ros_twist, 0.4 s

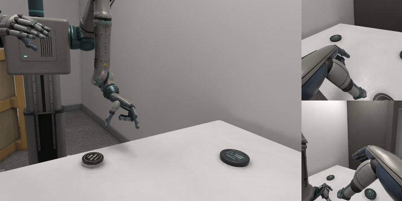R 420 16 428, -3 83 -56, 79 37 50, 93, tips 15 -10 122, 21 103 119, 4 105 123, -13 105 119, -28 101 98. L 459 280 125, 49 -23 -84, -43 -90 -1, 65, tips 15 10 122, 16 -103 118, 6 -36 87, -9 -31 78, -18 -33 70. Camera 1262 39 465, -88 38 -27, 39 92 5

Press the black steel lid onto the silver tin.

finished: true
